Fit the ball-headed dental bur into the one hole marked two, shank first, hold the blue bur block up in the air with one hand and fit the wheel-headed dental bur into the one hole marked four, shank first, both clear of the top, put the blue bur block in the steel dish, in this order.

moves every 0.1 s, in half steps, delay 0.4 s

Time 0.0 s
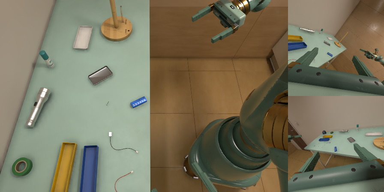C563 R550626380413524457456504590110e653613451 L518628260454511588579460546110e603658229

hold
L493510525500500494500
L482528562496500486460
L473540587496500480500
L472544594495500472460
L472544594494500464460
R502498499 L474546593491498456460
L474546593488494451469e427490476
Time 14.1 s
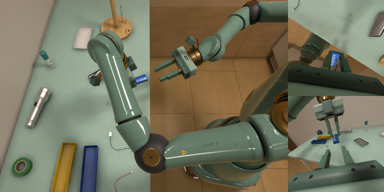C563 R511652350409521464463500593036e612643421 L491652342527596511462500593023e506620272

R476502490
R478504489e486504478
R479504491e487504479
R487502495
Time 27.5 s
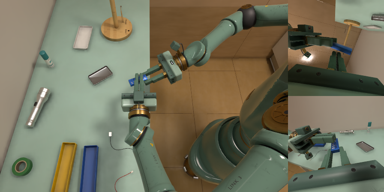C563 R498653346409520463462499592023e604642412 L496645345499498600400503499004e523613230

L500504500
hold
L503502501
L501500502
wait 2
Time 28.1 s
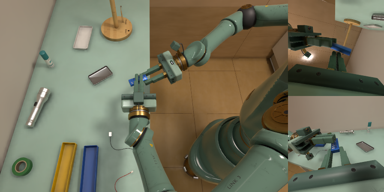C563 R498653346409520463462499592023e604642412 L496645345499497600400503499004e523613231

L502500499
hold
hold
hold
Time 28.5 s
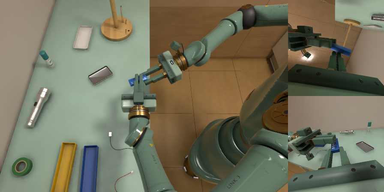C563 R498653346409520463462499592023e604642412 L496646345499497600400503499004e523613231

hold
L502500499
L502502499
hold
L500504500
L500506500
L502508499
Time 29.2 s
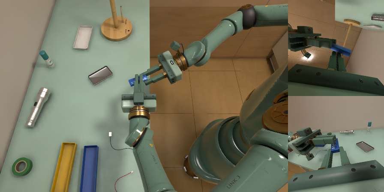C563 R498653346409520463462499592023e604642412 L496646345499497600400503499004e523613231

L502504499
hold
hold
hold
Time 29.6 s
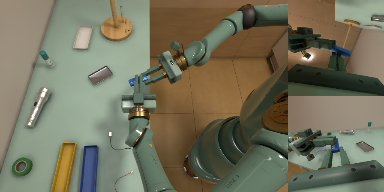C563 R498653346409520463462499592023e604642412 L496647345499497600400503499004e523614231

L502504499
hold
L502506499
L502506499
L502506499
hold
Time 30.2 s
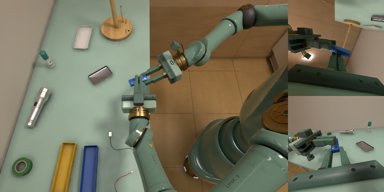C563 R498653346409520463462499592023e604641412 L496647345499497600400503499004e523614231

hold
L502498499500500500500
hold
hold
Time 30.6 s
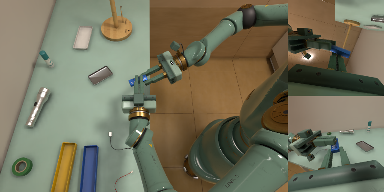C563 R498654346410521463462499592023e604641412 L496648345499496600400503499004e523614232

hold
L502498499
hold
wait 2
L500500500
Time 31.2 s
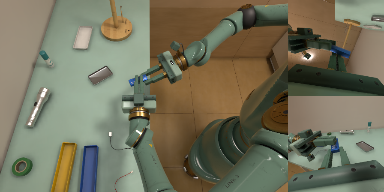C563 R498653346409520463462499592023e604642412 L496647345499496600400503499004e523614231

L500500500500500500510
L502500499500500500505
hold
hold
L501500493
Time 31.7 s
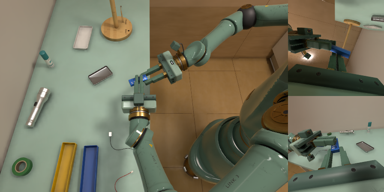C563 R498653346409520463462499592023e604642412 L496647345499496600400503499005e523614231

L500504478498500501500
L499504472492504506500
L494496474481506512500
L488490481469510519511
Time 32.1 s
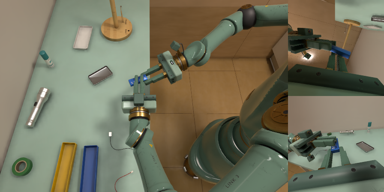C563 R498653346409520463462499592023e604642412 L496647345499496600400503499008e523614231

L485486489461516527500
L482488494458518528523
L481490495456520529500
L483492496456522529500
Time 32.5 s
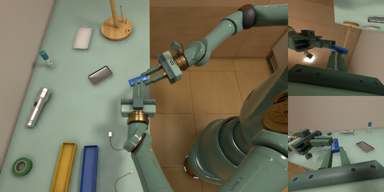C563 R498653346409520463462499592023e604642412 L495647340502506600400497502010e525609228

L483496496454526530500
L484498498452532531500
L484500498449534530500
L487502499449538528500e453504569
